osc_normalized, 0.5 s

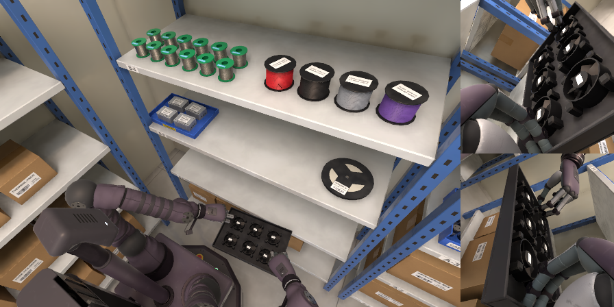R 328 -377 638, 56 7 -82, 22 95 24, 1, tips 14 33 139, 23 46 139, 6 52 140, -9 37 58, -23 36 52. L 370 -76 637, 40 -9 -91, -33 91 -23, 0, tips 14 -36 139, 23 -48 140, 6 -53 140, -9 -37 57, -23 -35 52. Camera 13 -450 1726, 50 40 -77, 52 -85 -10

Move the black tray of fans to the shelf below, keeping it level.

[0.447, 0.156, -0.069, 0.000, -0.001, 0.007, 1.00, 0.000, 0.000, 0.000, 0.000, 0.000, 0.000, 0.000, 0.000, 0.000, 0.000, 0.000, 0.000, 0.000, 0.000, 0.000, 0.442, 0.153, -0.063, -0.001, -0.012, 0.010, 1.00, 0.000, 0.000, 0.000, 0.007, -0.011, 0.005, 0.002, 0.007, -0.008, 0.000, 0.000, 0.000, 0.000, 0.000, 0.000]
